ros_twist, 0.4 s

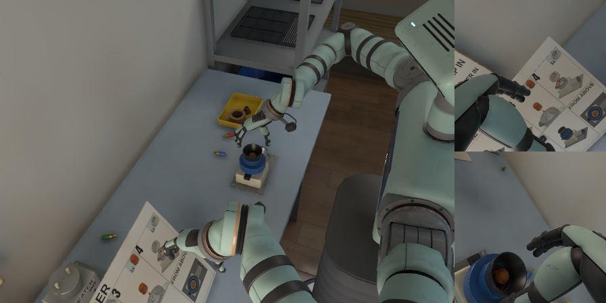R 433 -148 152, 1 0 -100, 95 32 1, 70, tips 13 -2 105, 20 81 106, 5 81 106. L 382 326 308, 0 0 -100, -100 0 0, 81, tips 13 10 103, 18 -89 104, 3 -90 105. Base. Camera 168 637 990, 28 -63 -73, -93 -37 -4

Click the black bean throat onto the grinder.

right_twist: {linear: {x: -0.030, y: -0.146, z: 0.082}, angular: {x: 0.00, y: 0.00, z: 0.00}}
right_gripper: {position: 0.070}
right_thumb: {thumb_x: 0.000, thumb_y: 0.000, thumb_z: 0.000}
right_index: {index_x: 0.000, index_y: 0.000, index_z: 0.000}
right_middle: {middle_x: 0.000, middle_y: 0.000, middle_z: 0.000}
left_twist: {linear: {x: -0.001, y: -0.001, z: 0.000}, angular: {x: 0.00, y: 0.00, z: 0.00}}
left_gripper: {position: 0.081}
left_thumb: {thumb_x: 0.000, thumb_y: 0.000, thumb_z: 0.000}
left_index: {index_x: 0.000, index_y: 0.000, index_z: 0.000}
left_middle: {middle_x: 0.000, middle_y: 0.000, middle_z: 0.000}
cmd_vel: {linear: {x: 0.000, y: 0.000}, angular: {z: 0.000}}
